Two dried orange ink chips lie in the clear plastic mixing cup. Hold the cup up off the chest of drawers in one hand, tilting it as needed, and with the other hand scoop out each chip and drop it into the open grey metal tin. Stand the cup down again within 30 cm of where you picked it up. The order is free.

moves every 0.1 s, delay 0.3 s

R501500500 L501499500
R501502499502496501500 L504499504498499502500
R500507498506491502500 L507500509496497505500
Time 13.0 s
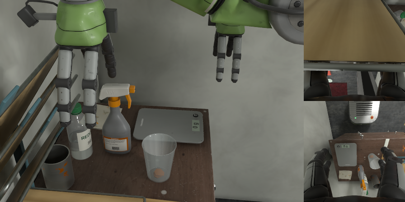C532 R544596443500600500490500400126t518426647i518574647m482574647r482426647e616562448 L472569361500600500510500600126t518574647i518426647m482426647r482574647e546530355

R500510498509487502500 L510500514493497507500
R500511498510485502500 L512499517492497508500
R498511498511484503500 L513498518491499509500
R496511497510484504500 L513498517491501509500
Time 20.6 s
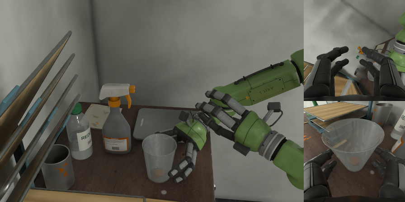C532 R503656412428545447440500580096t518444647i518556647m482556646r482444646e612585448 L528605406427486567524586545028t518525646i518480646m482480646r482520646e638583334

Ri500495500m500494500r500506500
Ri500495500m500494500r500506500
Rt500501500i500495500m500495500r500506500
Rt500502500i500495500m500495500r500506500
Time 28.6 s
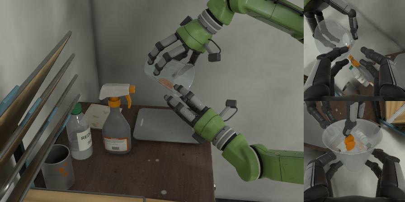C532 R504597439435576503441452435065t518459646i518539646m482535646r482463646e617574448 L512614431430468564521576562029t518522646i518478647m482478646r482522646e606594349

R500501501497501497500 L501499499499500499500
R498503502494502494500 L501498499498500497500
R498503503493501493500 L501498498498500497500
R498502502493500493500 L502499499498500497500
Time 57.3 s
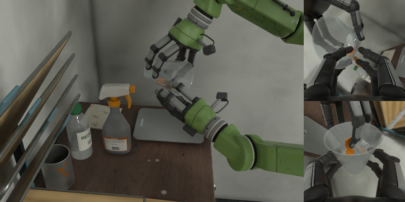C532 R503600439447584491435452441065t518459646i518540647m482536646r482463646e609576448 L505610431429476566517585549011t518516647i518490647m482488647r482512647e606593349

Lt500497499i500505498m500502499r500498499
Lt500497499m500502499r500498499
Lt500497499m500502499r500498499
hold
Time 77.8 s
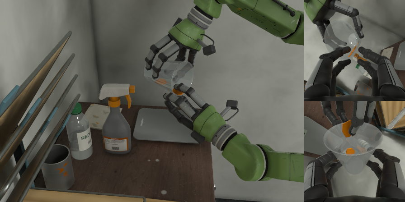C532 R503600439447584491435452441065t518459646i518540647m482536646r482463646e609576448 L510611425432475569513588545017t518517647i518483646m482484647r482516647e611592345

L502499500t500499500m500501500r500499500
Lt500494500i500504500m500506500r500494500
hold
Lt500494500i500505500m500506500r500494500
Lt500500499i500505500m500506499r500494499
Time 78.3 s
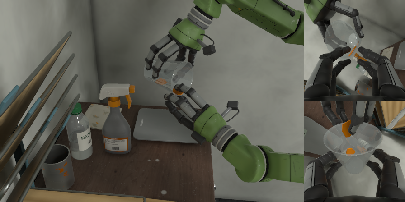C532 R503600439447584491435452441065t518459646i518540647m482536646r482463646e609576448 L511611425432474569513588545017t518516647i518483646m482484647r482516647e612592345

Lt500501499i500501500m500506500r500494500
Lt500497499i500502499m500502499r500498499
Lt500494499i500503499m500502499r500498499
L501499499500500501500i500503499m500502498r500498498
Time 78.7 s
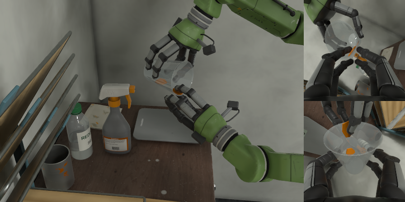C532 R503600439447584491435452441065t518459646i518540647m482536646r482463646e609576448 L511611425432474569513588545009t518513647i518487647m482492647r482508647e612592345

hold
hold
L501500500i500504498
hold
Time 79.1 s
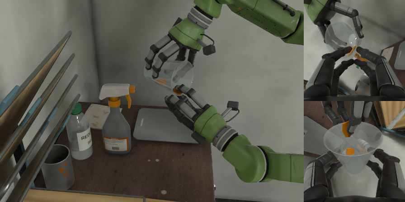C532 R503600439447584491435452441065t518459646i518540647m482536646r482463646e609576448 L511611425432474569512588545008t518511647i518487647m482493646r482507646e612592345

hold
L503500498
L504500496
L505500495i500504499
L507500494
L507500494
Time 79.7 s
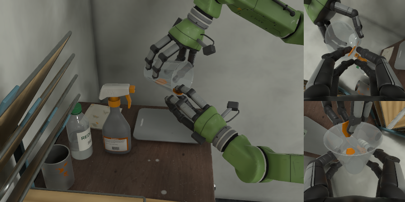C532 R503600439447584491435452441065t518459646i518540647m482536646r482463646e609576448 L511611425432474569512588545008t518511647i518487646m482493646r482507646e612592345

L507500494
L507500494
L506500494t500497499
L506500493
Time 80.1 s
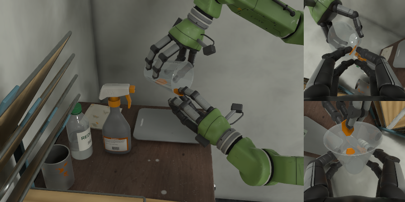C532 R504600439447584491435452441065t518459646i518540647m482536646r482463646e609576448 L513611423432474569512588545006t518510647i518488647m482493646r482507646e614592344

L508500493
L508500493i500502499m500502499r500498499
L506499494
L504499496i500502499
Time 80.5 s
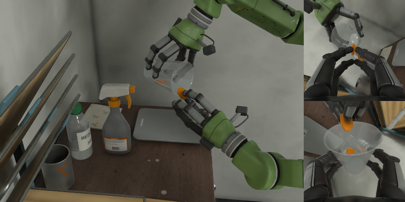C532 R503600439447584491435452441065t518459646i518540647m482536646r482463646e609576448 L516612420432474569512588545002t518508646i518490646m482493646r482507646e617591343

hold
hold
hold
L505503499501497496500
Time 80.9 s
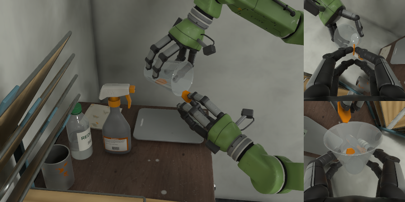C532 R504600439447584491435452441065t518459646i518540647m482536646r482463646e609576448 L518612417432474569512588545001t518507646i518490646m482493646r482507646e620591341

L510506497502493492500
L511508495502491490500
L508509493502490488500
L501508492502489486500
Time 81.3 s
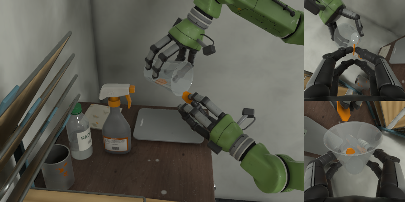C532 R503600439447584491435452441065t518459646i518540647m482536646r482463646e609576448 L519613417429476566514587547001t518507646i518490646m482493646r482507646e620590340

L495506491502489486500
L488505489502489486500
L483504488503488486500
L478503488503488486500
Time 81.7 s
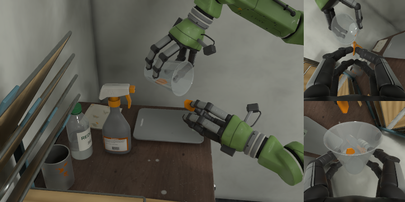C532 R504600439447584491435452441065t518459646i518540647m482536646r482463646e609576448 L521616414417488554522582552001t518507646i518490646m482493646r482507646e622588333

L473502487502488486500
L468501487502488486500
L465501487502488485500
L462500488502489485500
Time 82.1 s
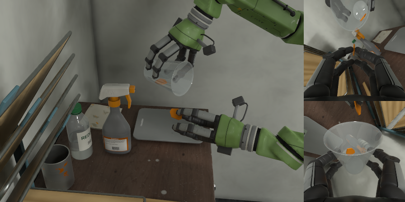C532 R503600439447584491435452441065t518459646i518540647m482536646r482463646e609576448 L512619408408504539529575560001t518507646i518490646m482493646r482507646e621586334

L460500488502489486500
L458500489502488486500
L457501491502488486500
L457501493502489486500
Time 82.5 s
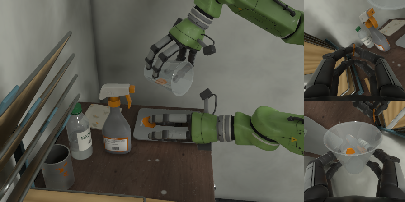C532 R504600439447584491435452441065t518459646i518540647m482536646r482463646e609576448 L496620402406523524533566568001t518507646i518490646m482493646r482507646e614580342

L457502495502489486500
L457503497502489486500
L457505499502489486500
L457506501502489486500
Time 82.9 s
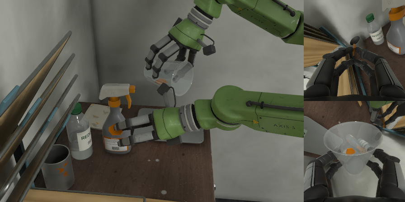C532 R503600439447584491435452441065t518459646i518540647m482536646r482463646e609576448 L477621398409541510534556575001t518507646i518490646m482493646r482507646e599572353

L458507504502489486500
L461509507502490487500
L463510509502490487500
L468510510502491488500
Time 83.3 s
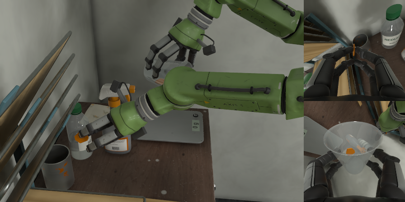C532 R503600439447584491435452441065t518459646i518540647m482536646r482463646e609576448 L458624398418558498531547583001t518507646i518490646m482493646r482507646e577565364

L474508511502493490500
L486505507502495494500
hold
hold
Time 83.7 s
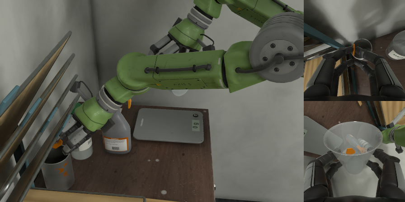C532 R503600439447584491435452441065t518459646i518540647m482536646r482463646e609576448 L442630401431572489527539588001t518507646i518490646m482493646r482507646e552555376

hold
hold
hold
L499500499
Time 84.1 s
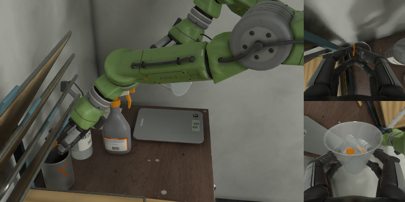C532 R504600439447584491435452441065t518459646i518540647m482536646r482463646e609576448 L440631402434574488525537589001t518507646i518490646m482493646r482507646e545552379

hold
hold
L502498499
hold
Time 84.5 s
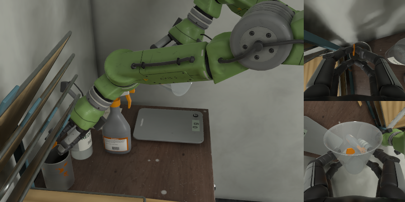C532 R503600439447584491435452441065t518459646i518540647m482536646r482463646e609576448 L439631402434574488525537589001t518507646i518490646m482493646r482507646e544552379

hold
L503500501
L505501503e503504501
L506501503e505507500
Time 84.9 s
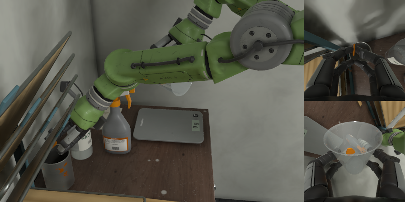C532 R504600439447584491435452441065t518459646i518540647m482536646r482463646e609576448 L440631402434574488525537589001t518507646i518490646m482493646r482507646e544552379

L506500503e504507500
Le502504500
L502499500
hold
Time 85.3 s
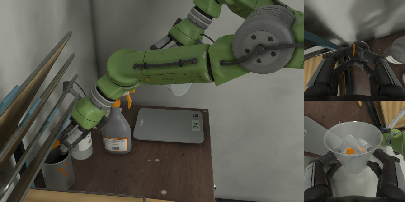C532 R503600439447584491435452441065t518459646i518540647m482536646r482463646e609576448 L441631403434574488525537589001t518507646i518490646m482493646r482507646e546553379

hold
Li500501500m500502500r500498500
Lm500501500r500499500
Lt500501500i500499500m500499500r500501500
Lt500502500i500499500
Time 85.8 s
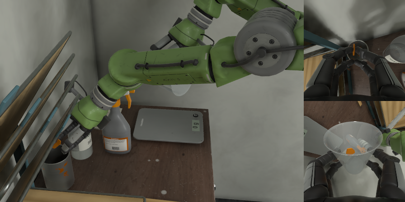C532 R503600439447584491435452441065t518459646i518540647m482536646r482463646e609576448 L441632404434574488525537589001t518507646i518490646m482493646r482507646e546554379

Lt500503500i500498500m500498500r500502500
Lt500504500i500496500m500496500r500504500
Lt500509500i500490500m500490500r500510500
Lt500512500i500488500m500487500r500513500
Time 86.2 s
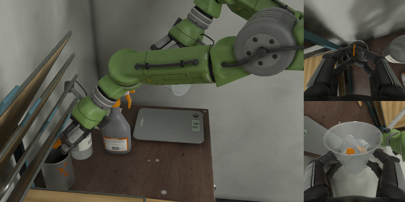C532 R503600439447584491435452441065t518459646i518540647m482536646r482463646e609576448 L441632404434574488525537589003t518509646i518489646m482492646r482508646e546554379

Li500492501
Lm500494501r500506501
hold
hold
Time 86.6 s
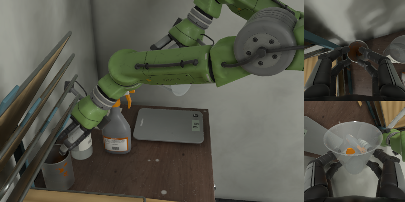C532 R503600439447584491435452441065t518459646i518540647m482536646r482463646e609576448 L441632404434574488525537589024t518520646i518479646m482482646r482518646e546554379

hold
hold
L502499499
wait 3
L509487494500502502500e518515489
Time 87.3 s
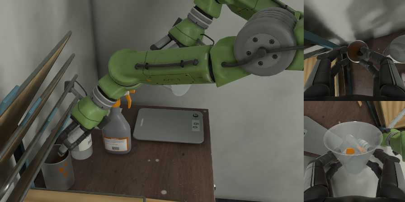C532 R503600439447584491435452441065t518459646i518540647m482536646r482463646e609576448 L441632404434574488525537589029t518523646i518477647m482478647r482522647e547554379

R501499499501499501500e500498500 L518476489499504505500e537526479
L528473487499507508500
L532475488499509511500
L536478490498510514500
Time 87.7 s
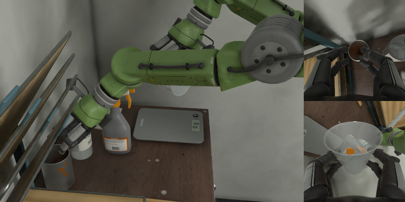C532 R503600439447584490435452441065t518459646i518540647m482536646r482463646e609576448 L444628403432573489526538589029t518523646i518477647m482478647r482522647e550557377

L540482494498511515500
L543486497498511515500
L544489500498511514500
L547494503498511514500
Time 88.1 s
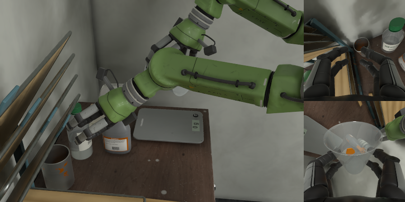C532 R504600439446584491436452440065t518459646i518540647m482536646r482463646e609576448 L458617399420560498531545584029t518522646i518477647m482478647r482522647e572567366

L548498504498511515500
L549501506499511515500
L548502508499511515500
L547504510498512515500
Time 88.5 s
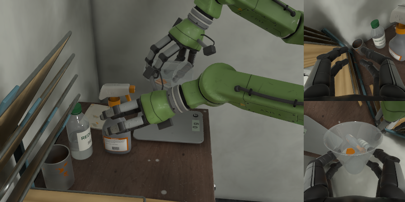C532 R503600439446584491436452440065t518459646i518540647m482536646r482463646e609576448 L477613400410543510534554577029t518523646i518477647m482478647r482522647e595573355

L546506512498512515500
L542506512499511515500
L539505512499511515500
L536505513499512515500
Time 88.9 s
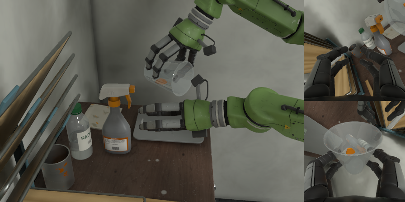C532 R504600439446584491436452440065t518459646i518540647m482536646r482463646e609576448 L497614405406524525534563569029t518523646i518477647m482478647r482522647e612579344

L532504513499512515500
L526502513498512515500
L521500513498512515500
L515498511499512514500
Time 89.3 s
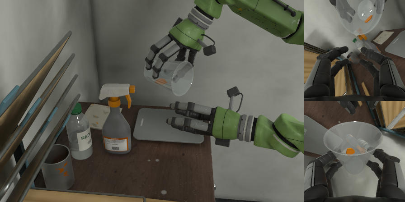C532 R503600439446584491436452440065t518459646i518540647m482536646r482463646e609576448 L513615411408505539531572562029t518523646i518477647m482478647r482522647e620586334

L508495510499512514500
L500491509499512514500
L493489508498512514500
L489494510498508510500
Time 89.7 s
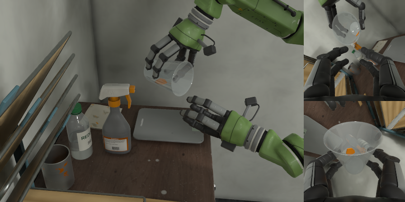C532 R504600439446584491436452440065t518459646i518540647m482536646r482463646e609576448 L521614416417487554524580555029t518523646i518477647m482478647r482522647e622589332

L487501514500504504500e485509514
L488504518503502499500
L491505520506502496500
L494505520507502495500
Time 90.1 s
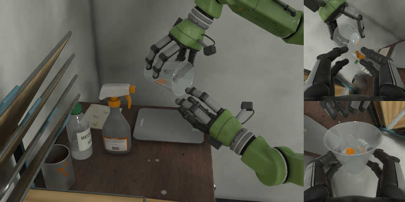C532 R504600439446584491436452440065t518459646i518540647m482536646r482463646e609576448 L517611420428476565518584551029t518523646i518477647m482478647r482522647e620592339

L495505517506502496500
R502498499503500503500 L497503511505501499500
R503496498506500506500 L499501504503500501500
R505495496509500508500 L500500501503500503500
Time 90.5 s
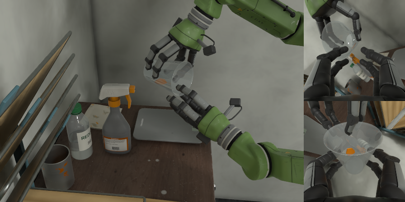C532 R503600439446584491436452440065t518459646i518540647m482536646r482463646e609577448 L513614429429474565524578557029t518523646i518477647m482478647r482522647e612595344

R506495496510500510500 L500499500504500504500
R505494496509500510500 L500500500503500504500
R504495496508500509500 L500500500503500503500
R503497497505500506500 L500499501
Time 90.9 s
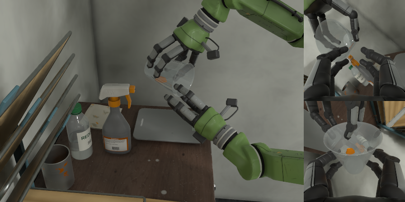C532 R504598438438579499440452436065t518459646i518540647m482536646r482463646e613578448 L512614431430468564522575562029t518523646i518477647m482478647r482522647e607595347

R501499499502500502500 L501500500501500501500
hold
hold
hold
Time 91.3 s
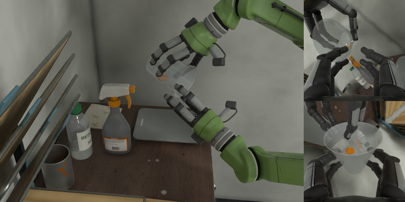C532 R505597437430571506445452431065t518459646i518540647m482536646r482463646e619580449 L511614431431463562519574565029t518523646i518477647m482478647r482522647e604596350

hold
hold
R502500500 L501500501
hold
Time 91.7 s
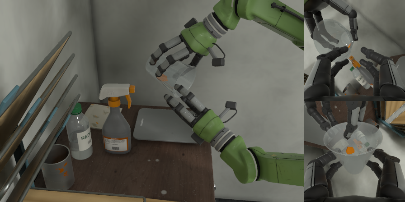C532 R505597437430572506445453431065t518459646i518540647m482536646r482463646e619580449 L511614431431463562519574565029t518523646i518477647m482478647r482522647e604596350

hold
R501499499
hold
hold
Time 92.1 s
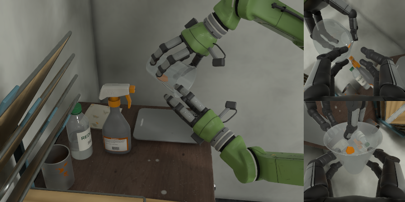C532 R505597438430572506445453431065t518459646i518540647m482536646r482463646e619580449 L511614431431463562519574565029t518523646i518477647m482478647r482522647e604596350

R503498498503500503500 L500500500501500501500
R504496496507501507500 L499500500503500503500
R505495495509501509500 L499499501504500504500
R506496496510500509500 L499499501504500504500
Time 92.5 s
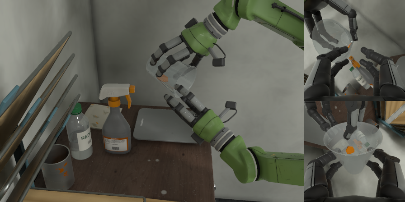C532 R505597437429570507446453430065t518459646i518540647m482536646r482463646e620580449 L511614431431462562519574565029t518523646i518477647m482478647r482522647e603596351

R505497497507499507500
L500499500501500501500
L501499500
hold
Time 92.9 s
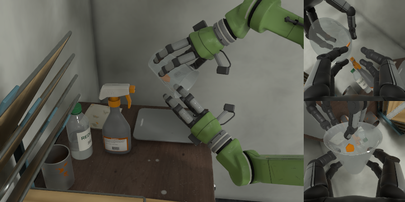C532 R507595436422561515451456425065t518459646i518540647m482536646r482463646e624581451 L511614431433456560515571569029t518523646i518477647m482478647r482522647e600596354

hold
R499501501496501496500 L502500499499500499500
R497502503492501492500 L502500499498500498500
R496502504490500491500 L502499498497500497500
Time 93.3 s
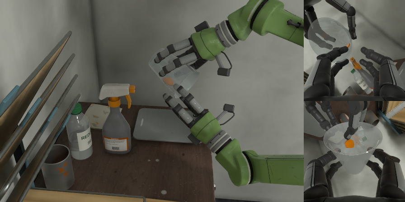C532 R507595436421559515452455424065t518459646i518540647m482536646r482463646e625581452 L511614431434455560515571569029t518523646i518477647m482478647r482522647e599596354

R497503504490500490500 L502499498496500496500
R497503504490500490500 L502500498496500496500
R497503504490500490500 L502499499496500496500
R497504504490500490500 L502499499496500496500
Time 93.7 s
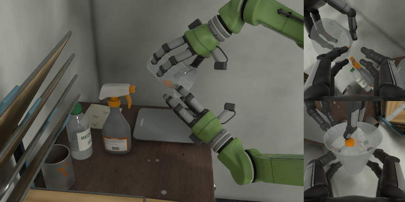C532 R506596437428569509446453430065t518459646i518540647m482536646r482463646e621580450 L511614431432460562518573566029t518523646i518477647m482478647r482522647e602596352

R497504503490500490500 L502499498496500496500
R498503503491499491500 L502499498496500497500
R499503503492499492500 L502499498497500497500
R500501502495500495500 L502499499
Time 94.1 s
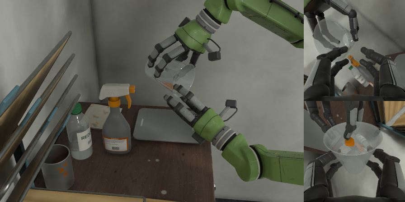C532 R504599438440580498439452437065t518459646i518540647m482536646r482463646e614578448 L511615431430468564522575562029t518523646i518477647m482478647r482522647e606595349

hold
hold
L500496497496500503500
L498493494492500505500
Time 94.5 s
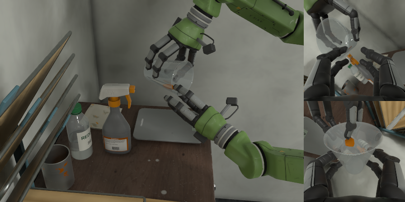C532 R504600439448585489435452441065t518459646i518540647m482536646r482463646e608576448 L512614430429473565525576559030t518523646i518477647m482478647r482522647e609595346

L496491492490499507500
L495490492490499508500
L493491497492499506500
L492495503494499504500
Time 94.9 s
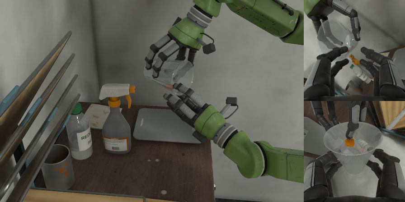C532 R504600439448585489435452441065t518459646i518540647m482536646r482463646e608576448 L511613429430475567521582553030t518523646i518477647m482478647r482522647e610595345

L490497508497500502500
L491499510
L495499506
hold
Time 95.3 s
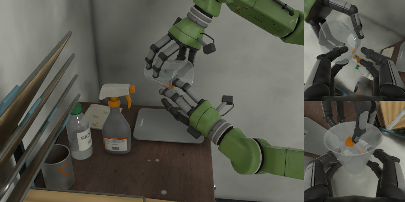C532 R504600439448585490435452441065t518459646i518540647m482536646r482463646e608576448 L507610428431477568514589544029t518523646i518477647m482478647r482522647e610594346

L501499500
hold
Lt500498501i500504500m500503500r500497500
Lt500496501i500506500m500505500r500495500
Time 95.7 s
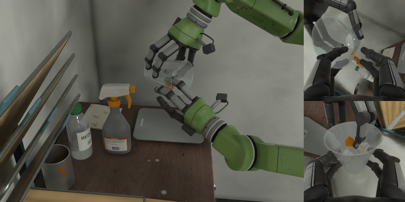C532 R503600439448585489435452441065t518459646i518540647m482536646r482463646e608576448 L505610431431477569514589543029t518523646i518477647m482478647r482522647e608595348

Lt500496501i500506500m500505500r500495500
Lt500494500i500506500m500506500r500494500
Lt500494500i500506500m500506500r500494500
L501499500t500494500i500506500m500506500r500494500
